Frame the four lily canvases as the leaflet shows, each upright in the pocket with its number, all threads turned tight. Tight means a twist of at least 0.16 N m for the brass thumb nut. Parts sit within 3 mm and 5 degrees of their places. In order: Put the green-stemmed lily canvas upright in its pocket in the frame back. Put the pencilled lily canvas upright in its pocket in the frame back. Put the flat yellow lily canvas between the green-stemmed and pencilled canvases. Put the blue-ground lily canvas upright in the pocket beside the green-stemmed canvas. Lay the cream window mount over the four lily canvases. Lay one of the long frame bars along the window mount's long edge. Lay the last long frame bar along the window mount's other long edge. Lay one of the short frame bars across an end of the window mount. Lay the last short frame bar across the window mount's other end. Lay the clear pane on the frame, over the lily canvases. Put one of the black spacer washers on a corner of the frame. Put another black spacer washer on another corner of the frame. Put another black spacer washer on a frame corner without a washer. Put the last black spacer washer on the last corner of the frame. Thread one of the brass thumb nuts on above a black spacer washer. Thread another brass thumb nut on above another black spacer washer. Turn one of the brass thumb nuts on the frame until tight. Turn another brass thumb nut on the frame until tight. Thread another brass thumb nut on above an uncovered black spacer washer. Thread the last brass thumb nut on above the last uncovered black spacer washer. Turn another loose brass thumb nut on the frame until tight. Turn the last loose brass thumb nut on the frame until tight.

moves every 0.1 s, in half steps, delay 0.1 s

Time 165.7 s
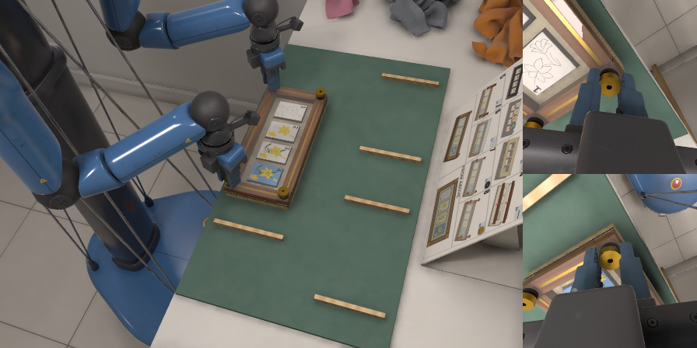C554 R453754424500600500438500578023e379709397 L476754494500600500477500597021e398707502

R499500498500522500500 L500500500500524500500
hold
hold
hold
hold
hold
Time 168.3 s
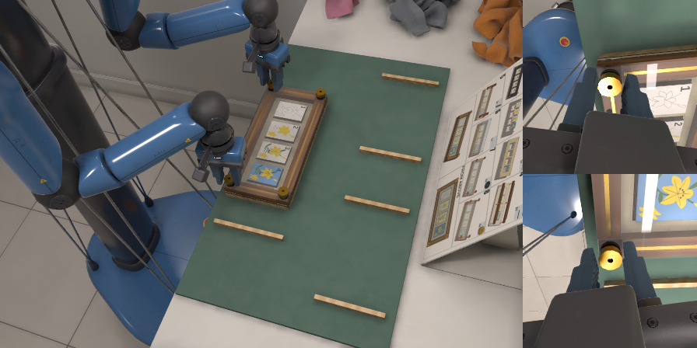C554 R453754424500600500600500504029e379709397 L476754494500600500592500461029e398707502

R500500500500384500500 L500500500500384500500
R500500500500384500500 L500498500500384500500
R500500500500384500500 L500498500500384500500
R500500500500392500481 L500500500500392500481
R500500500500432500500 L499500498500432500500
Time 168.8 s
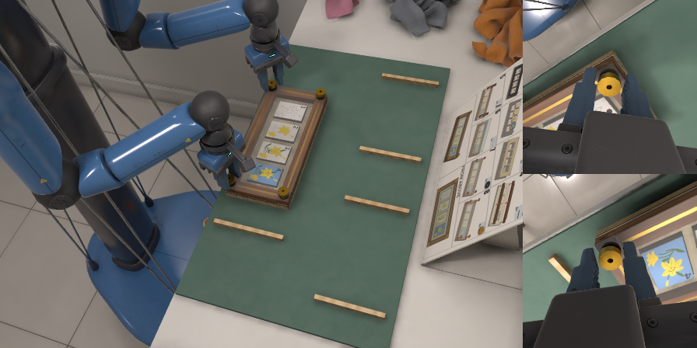C554 R453754424500600500542500591029e379709397 L476754494500600500577500564029e398707502

R500500500500476500500
hold
L500500500500500500500
hold
hold
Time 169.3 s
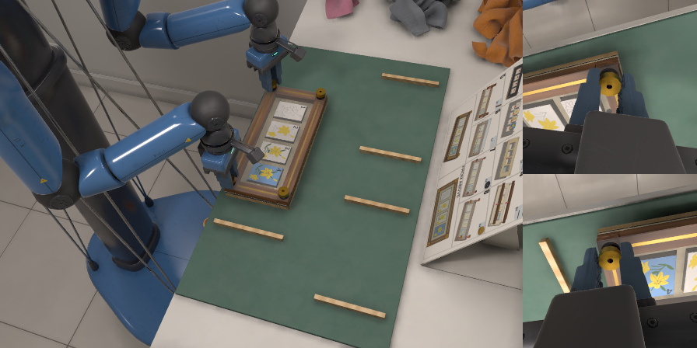C554 R453754424500600500532500595023e379709397 L477754494500600500570500571022e398707502

hold
R500498500500550500500 L498500501500550500500
R500498500500600500500 L498500501500600500500
R500498500500616500500 L498500501500614500500
R500498500500616500500 L500500500500616500500
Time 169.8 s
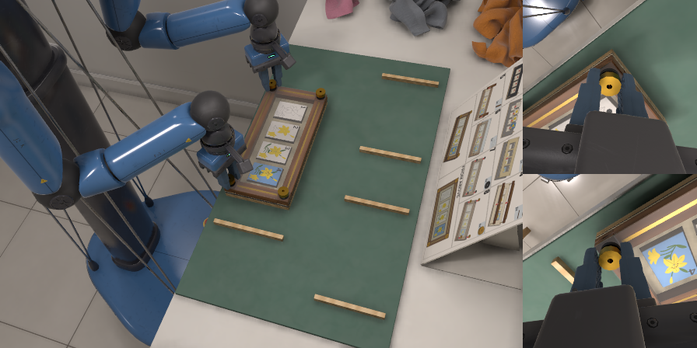C554 R453754424500600500580500560023e379709397 L476754494500600500598500520022e398707502

R500498500500616500500 L500500500500618500500
R500498500500616500500 L500500500500618500500
R500498500500616500500 L500500500500616500500
R500498500500618500500 L500500500500616500500
R500498500500618500500 L500500500500618500500
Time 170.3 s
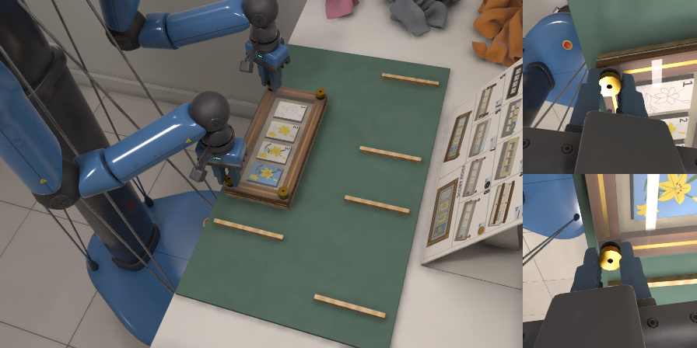C554 R453754424500600500589500454023e379709397 L476754494500600500560500420022e398707502

R500498500500616500500 L500500500500618500500
R500498500498616501500 L500500500500616500500
R500498500498618501500 L500500500500616500500
R500498500500618500500 L500500500500616500500
R500498500499616498500 L500500500500616500500
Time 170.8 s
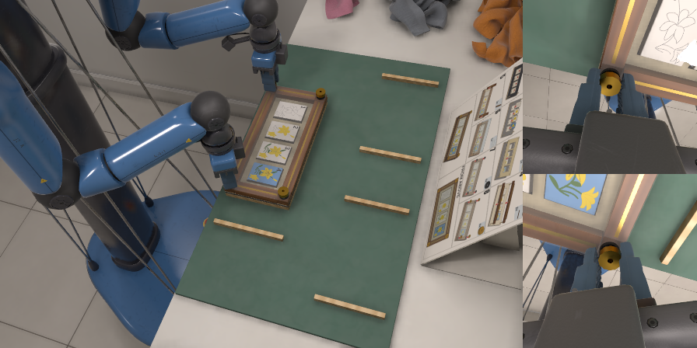C554 R453754424500600500497500400023e379709397 L476754494500600500455500411022e398707502

R500498500499616498500 L500500500500618500500
R500498500500616500500 L500500500500618500500
R500498500500616500500 L500500500500616500500
R500498500500618500500 L500500500500616500500
R500498500500618500500 L499500498500616500500
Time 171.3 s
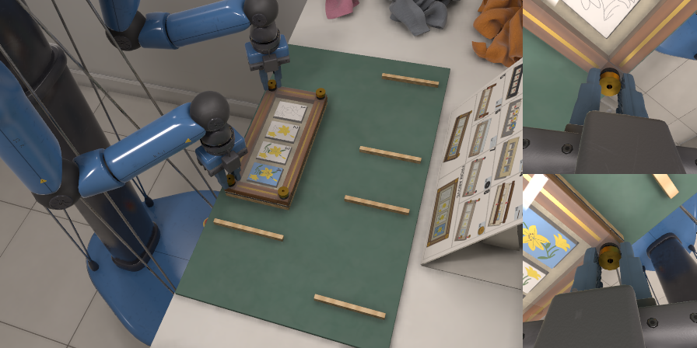C554 R453754424500600500409500459023e378709397 L476754494500600500400500502022e398707502

R499498498500616500500 L499500498500616500500
R499498498500616500500 L499500498500618500500
R499498498500618500500 L499500498500618500500
R499498498498618501500 L500500500500616500500
R499498498498608501510 L500500500500608500510
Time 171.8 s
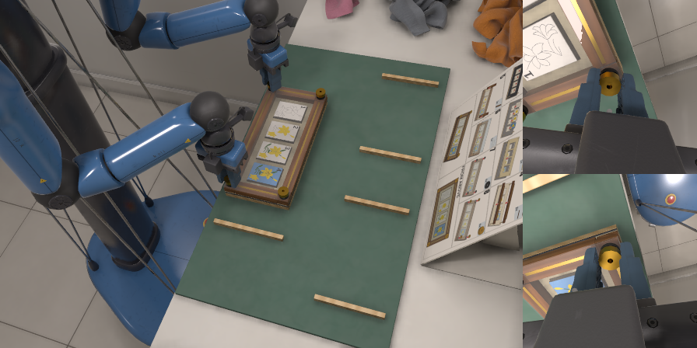C554 R453754424500600500423500564023e378709397 L477755494500600500458500591022e398707502

R500498500500566500506 L498500501500568500508
R499498498500522500500
hold
R498500501 L499500498500500500500
R499500503500500500500
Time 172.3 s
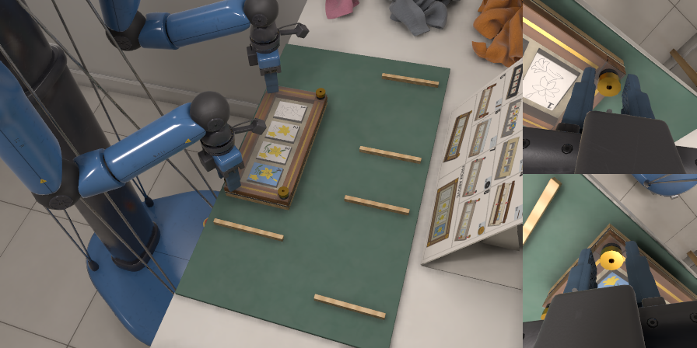C554 R453754424500600500446500584029e378709397 L476755494500600500487500599030e398707502

R500500500
hold
R500500500
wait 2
R500500500500450500500 L498500501500450500500
R500500500500400500500 L498500501500400500500
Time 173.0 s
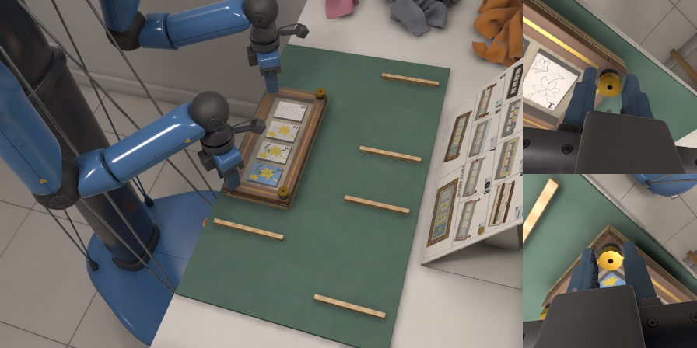C554 R453754424500600500433500575029e378709397 L476755494500600500472500596030e398707502

R500500500500384500500 L500498500500384500500
R500498500500384500500 L500498500500384500500
R500498500500384500500 L500500500500384500500
R500500500500384500500 L500500500500384500500
R500500500500384500500 L500500500500384500500
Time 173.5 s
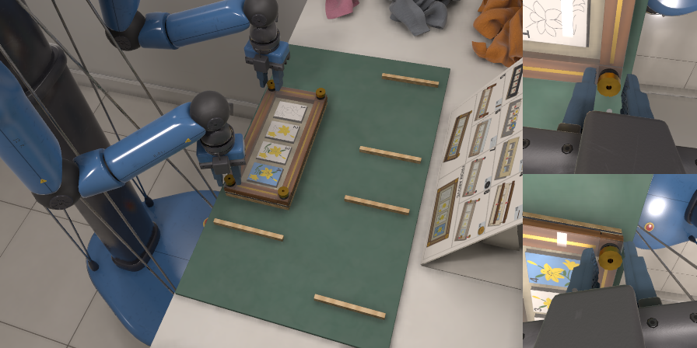C554 R453754424500600500404500473029e378709397 L476755494500600500402500517030e398707502

R500500500500384500500 L500500500500384500500
R500500500500382500500 L500500500500382500500
R500500500501382502500 L500500500500382500500
R500500500501384502500 L500500500500384500500
R500498500500384500500 L500500500500384500500
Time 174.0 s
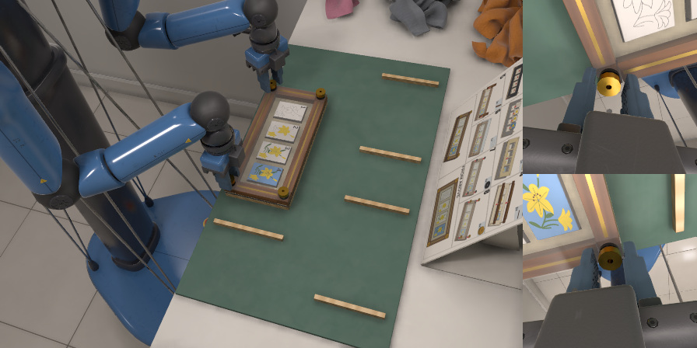C554 R453754424500600500482500402029e379709397 L476755494500600500442500419030e397707502

R500498500500384500500 L500498500500384500500
R500500500500384500500 L500498500500384500500
R500500500500384500500 L500500500498384501500
R500500500500382500500 L500500500498384501500
R500500500500382500500 L500500500500382500500
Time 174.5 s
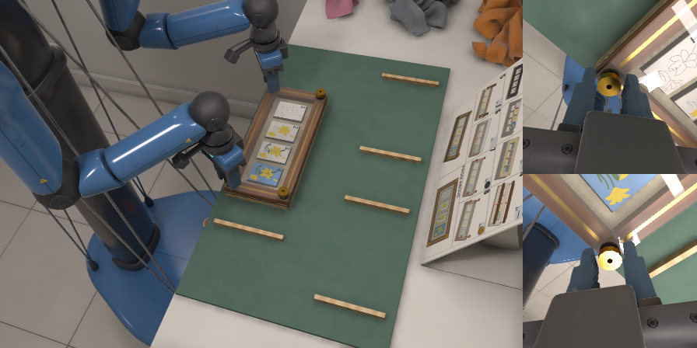C554 R453754424500600500581500441029e379709397 L476755494500600500547500412030e398707502

R500500500500384500500 L500500500500382500500
R498500501500384500500 L498500501500384500500
R498500501500384500500 L498498501500384500500
R500498500500384500500 L500498500500384500500
R500498500500382500500 L500500500500384500500
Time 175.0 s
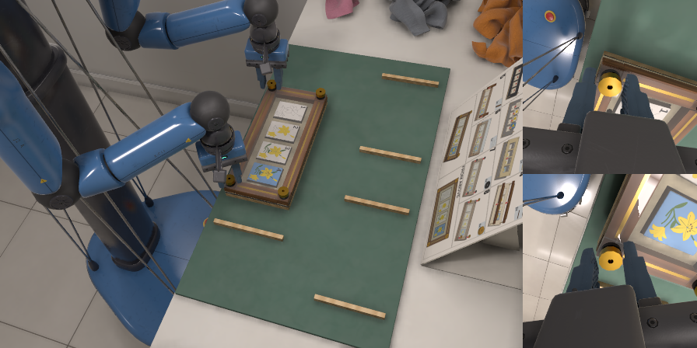C554 R453754424500600500588500547029e379709397 L476755494500600500600500504030e398707502

R500500500500384500500 L500500500500384500500
R500500500500392500481 L500500500500390500480
R500500500500432500500 L500500500500432500500
hold
hold
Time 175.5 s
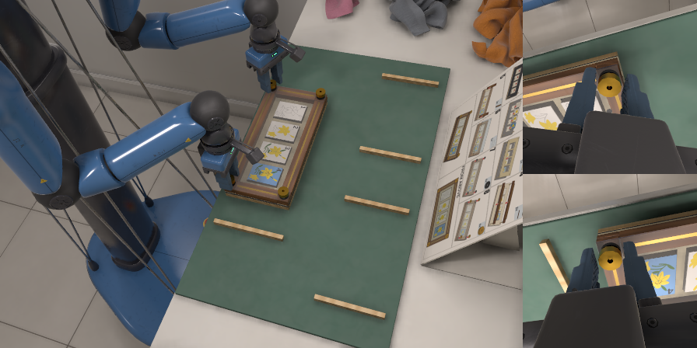C554 R453754424500600500533500595023e379709397 L476755494500600500570500571023e398707502

L500498500500500500500
hold
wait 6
R500500500500548500500 L500498500500550500500
R500500500500598500500 L500498500500600500500
R500500500500616500500 L500498500500614500500
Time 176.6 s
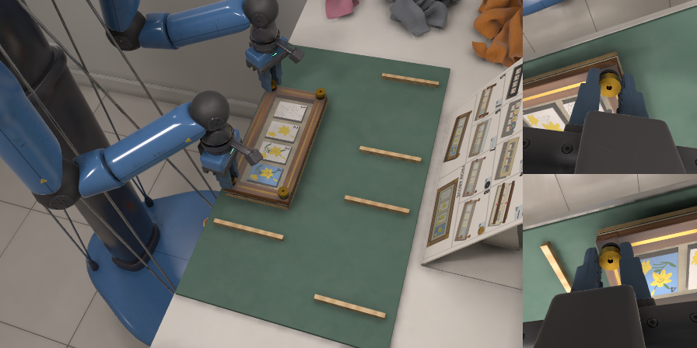C554 R453754424500600500556500583023e379709397 L476755494500600500586500550022e398707502

R500500500500616500500 L499498498500616500500
R500500500500616500500 L499498498500616500500
R500500500500616500500 L499498498500616500500
R500500500500616500500 L499498498500618500500
R500500500500618500500 L499498498500618500500
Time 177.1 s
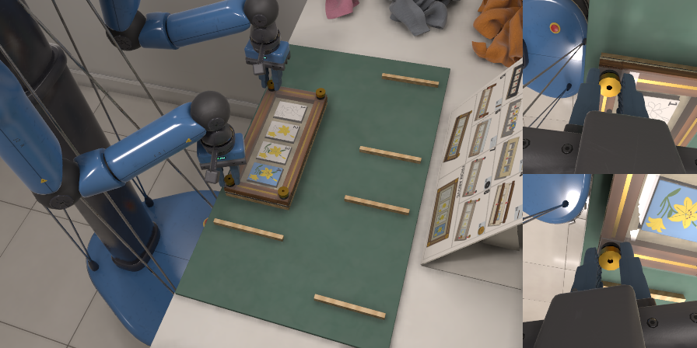C554 R453754424500600500599500486023e379709397 L476755494500600500583500445022e398707502

R500500500500618500500 L499498498498616501500
R500500500500616500500 L499498498498616501500
R500500500500616500500 L500498500500616500500
R500500500500616500500 L500498500500616500500
R500500500500618500500 L500498500500618500500
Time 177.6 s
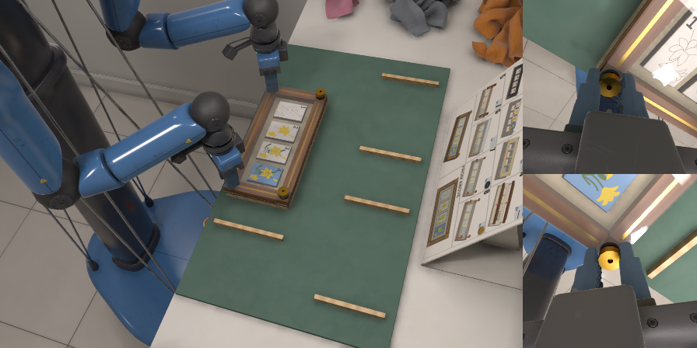C554 R453754424500600500531500405023e379709397 L477755494500600500487500401022e398707502

R500500500498618501500 L500498500500618500500
R499500498498616501500 L498498501500616500500
R499498498500616500500 L500498500500616500500
R500498500499616498500 L500498500500618500500
R500498500499618498500 L500498500500618500500
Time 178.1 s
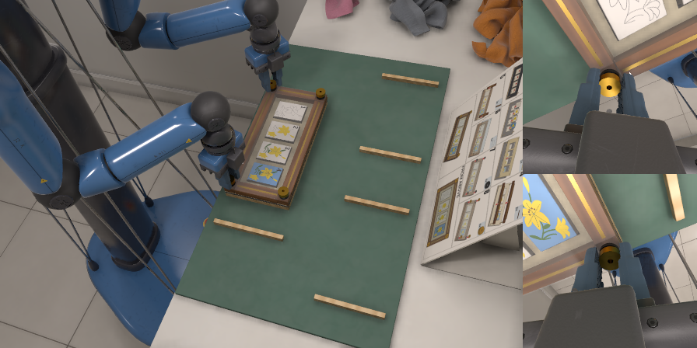C554 R453755424500600500428500431022e379709397 L476755494500600500405500468022e398707502

R500498500500618500500 L500496500500618500500
R500498500500618500500 L500498500500618500500
R500498500500618500500 L500498500500618500500
R500498500500612500500 L500498500500610500500
R500500500500570500500 L500498500500568500500
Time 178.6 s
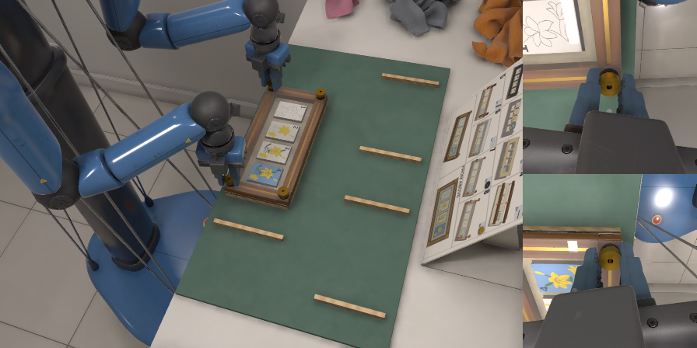C554 R453754424500600500406500533024e379709397 L477755494500600500429500571022e398707502

R500500500500524500500 L498498501500524500500
hold
L500500500500502500500
hold
R500500500500506500500
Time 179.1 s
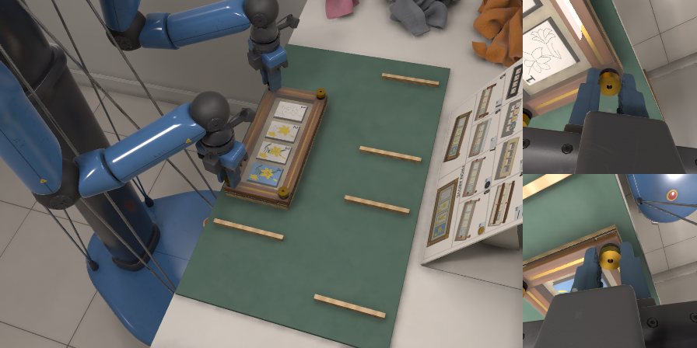C554 R453754424500600500414500552023e379709397 L477755494500600500444500583023e398707502

R500500500500540500500
R500500500500568500500
R499500498500548500500
R499500498500518500500
hold
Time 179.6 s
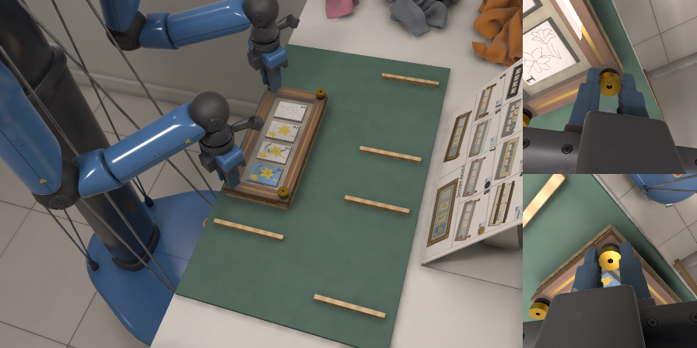C554 R453754424500600501436499577022e378709397 L477755494500600500445500583023e398707502

hold
R500500500498502501514 L498500501500500500513
hold
hold
hold
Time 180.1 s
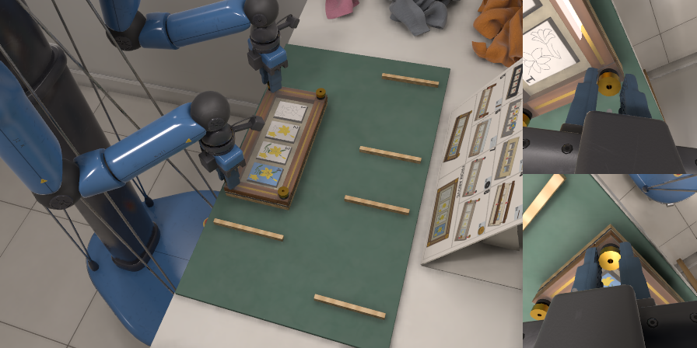C554 R453754424500600500437500578032e379709397 L476755494500600500445500583036e398707502

hold
hold
R500496500 L502496499
R499484498 L502482499
R497470493500496500500 L502468506500496500500
R491468471500482500500 L509466529500478500500
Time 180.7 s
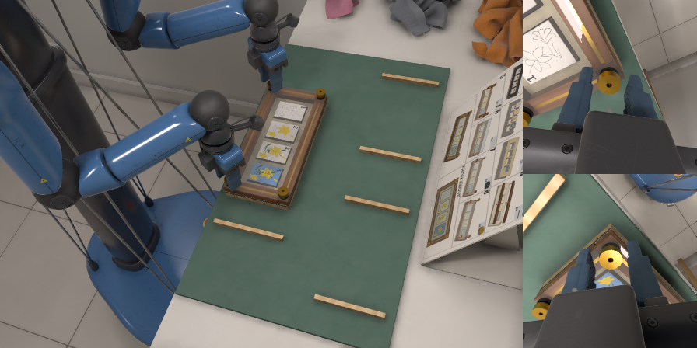C554 R452752424500600500437500578036e379709397 L477752494500600500444500583036e399708501

R482472449500470500500 L517472554500460500500
R478476440500464500500 L520476561500454500500
R479480442500466500500 L520480557500456500500
R485486457500474500500 L515486543500466500500
R492490473500484500500 L509490529503478501500
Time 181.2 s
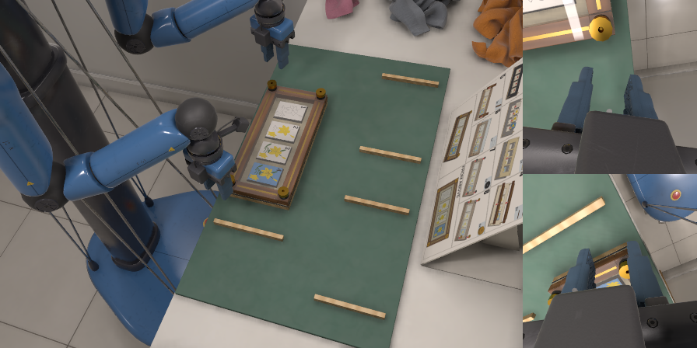C554 R448745410500600501418500557036e372709397 L481745508500600499418501558036e405709499

R495494487498492501500 L504494516503488501500
hold
R500500500 L500500500
hold
hold
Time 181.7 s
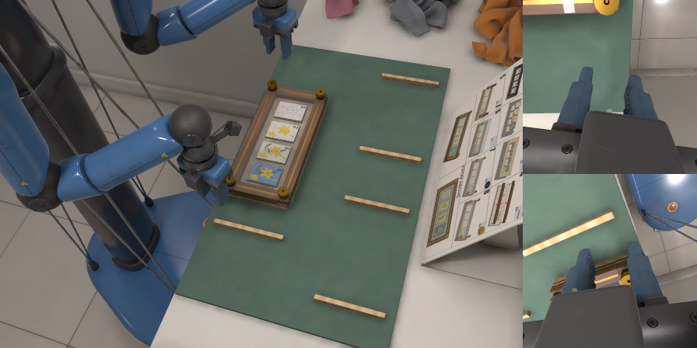C554 R447744408500600500415500553036e371709397 L482744510500600500414500552036e407709499

hold
hold
L500502500
hold
hold
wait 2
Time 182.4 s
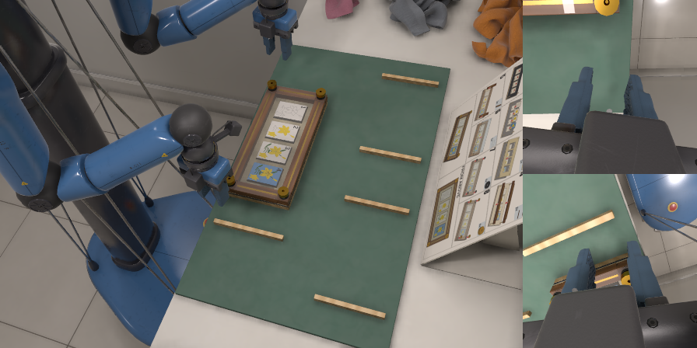C554 R447744408500600500415500553036e371709397 L482744510500600500414500552036e407709499

hold
hold
hold
hold
hold
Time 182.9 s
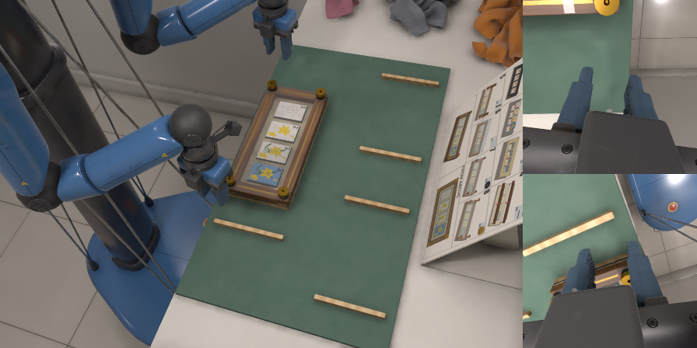C554 R447744408500600500415500553036e371709397 L482744510500600500414500552036e407709499

done
